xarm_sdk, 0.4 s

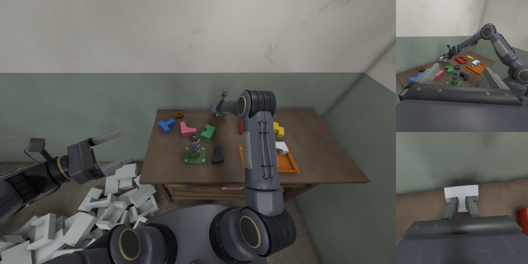R 733 -272 51, 68 -14 -72, -21 -98 0, 27. L 317 176 347, 45 -88 -13, -88 -46 10, 110. Camera 48 -12 699, 62 -11 -77, -17 -99 0
right.set_servo_cartesian([733.1, -272.0, 51.4, -179.6, -44.1, -12.6])
right.set_gripper_position(208)
left.set_servo_cartesian([317.3, 175.6, 347.4, 141.0, -80.7, -23.8])
left.set_gripper_position(850)

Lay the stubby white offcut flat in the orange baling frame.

right.set_servo_cartesian([671.7, -292.3, 65.4, -179.7, -44.1, 1.3])
right.set_gripper_position(186)
left.set_servo_cartesian([316.8, 175.4, 347.6, 141.4, -80.8, -24.1])
